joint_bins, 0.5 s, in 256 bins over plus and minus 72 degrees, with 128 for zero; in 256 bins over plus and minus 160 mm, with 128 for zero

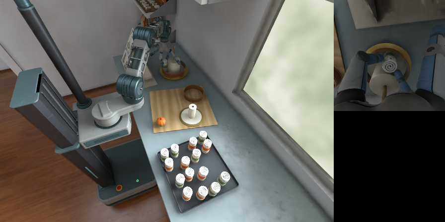R joints -7 -42 46 63 0 71 10, 552 394 935, 0 0 -100, 77 64 0, 45, tips 0 -32 157, 123 0 139, 0 32 157, -123 0 139. Torso joints 589. Base. Camera 178 -647 1683, 21 59 -78, 93 -36 -2

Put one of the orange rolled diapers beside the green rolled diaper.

128 129 122 127 128 135 127 84 128 124 128 128 128 128 128 131 128 128 128 128 128 128 128 128
